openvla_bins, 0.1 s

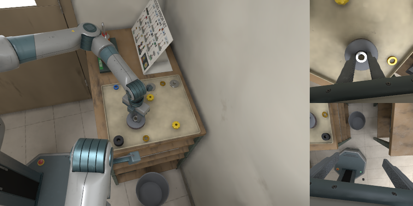R -146 240 635, -8 51 85, 7 86 -51, 128. L -99 79 1079, -8 51 85, 81 54 -25, 33. Base. Camera 1020, 8 -51 -85

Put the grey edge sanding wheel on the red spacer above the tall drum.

128 128 128 128 128 128 255 128 128 128 128 128 128 50 128 128 128
